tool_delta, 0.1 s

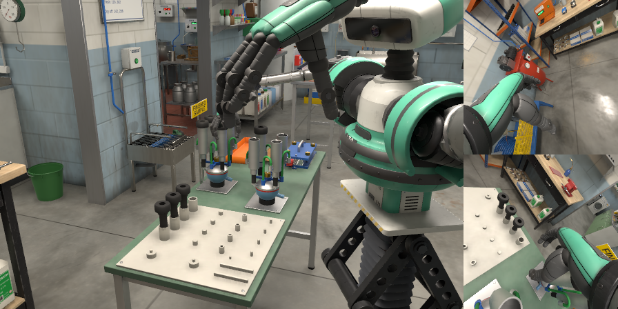R -23 477 1561, 1 100 1, -99 1 -13, 63, tips 15 8 124, 24 86 125, 6 86 125, -10 40 66, -21 39 60. L 53 111 454, 0 100 -1, 99 0 11, 96, tips 15 12 123, 21 -106 124, 4 -106 125, -13 -107 122, -28 -104 102. Base. Camera 780, 0 34 94, 100 1 0

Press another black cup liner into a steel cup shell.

R524550537500500492499t500500500i500500500m500501500r500499500l500500500 L500500500 B500500500
